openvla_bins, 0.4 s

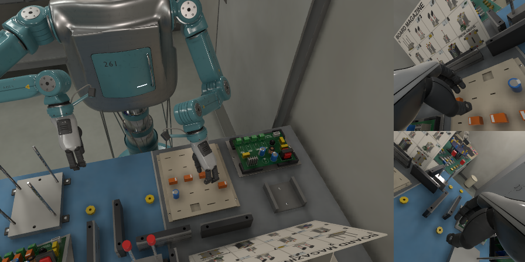R -334 75 845, -1 65 76, 24 74 -63, 34, tips 15 23 124, 21 71 125, 4 71 125. L 22 142 952, -2 65 76, -60 -61 51, 31, tips 15 -24 125, 24 -70 126, 6 -70 125. Base. Camera 892, 1 -65 -76

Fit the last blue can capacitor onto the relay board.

128 128 128 128 128 128 89 128 128 128 128 128 128 128 128 128 67 157 123 129 89 82 82 128 128 128 128 128 128 128 128 128 128 128 128
